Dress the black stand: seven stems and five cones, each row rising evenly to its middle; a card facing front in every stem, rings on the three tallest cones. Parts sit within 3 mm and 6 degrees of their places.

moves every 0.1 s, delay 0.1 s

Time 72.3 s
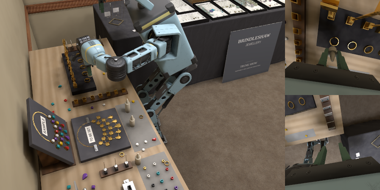C543 R430692670500600499465500593040e458661738 L419735547500600500462500593027e470681489

L496514498
L499508499
L500505500
hold
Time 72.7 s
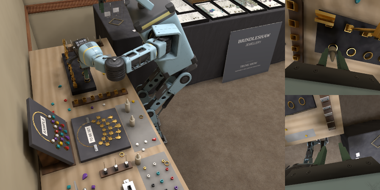C543 R430692670500600499464500593040e458661738 L417740546500600500462500593027e470683490

L500502500
hold
hold
hold
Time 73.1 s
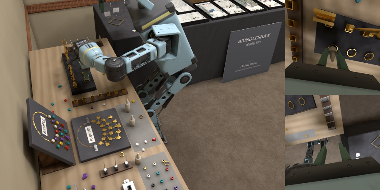C543 R430692670500600499465501593040e458661738 L417741546500600500462500593027e470683490

L500505501500500499500
L499510501500500497500
L499512501
L500511500
hold
